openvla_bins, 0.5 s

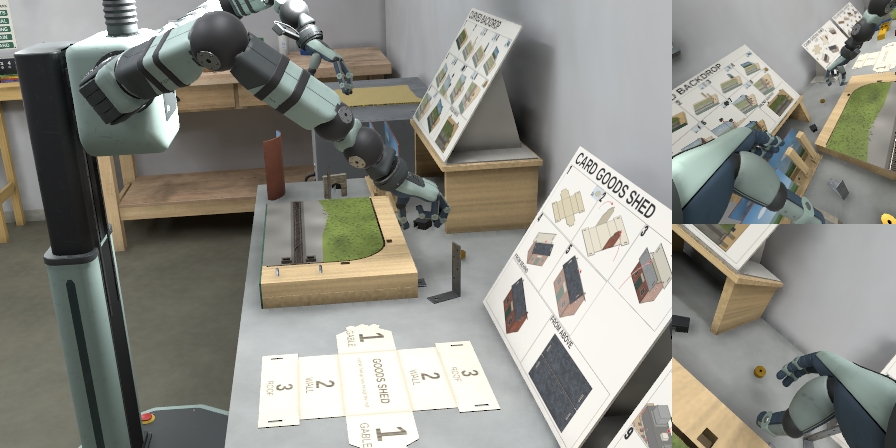R 157 -4 1404, 9 82 56, 99 -13 3, 44, tips 12 11 104, 20 67 106, 5 68 106, -9 34 55. L -24 -309 1750, -6 100 7, -93 -8 36, 81, tips 13 10 103, 18 -89 104, 3 -89 105, -11 -90 102. Base. Camera 590, -5 -94 -35

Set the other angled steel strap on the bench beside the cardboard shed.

133 109 217 162 169 139 139 128 128 128 128 128 128 128 128 128 128 128 128 128 128 128 128 128 128 255 128 128 128 128 128 128 128 128 128 128 128 128 128 128 128
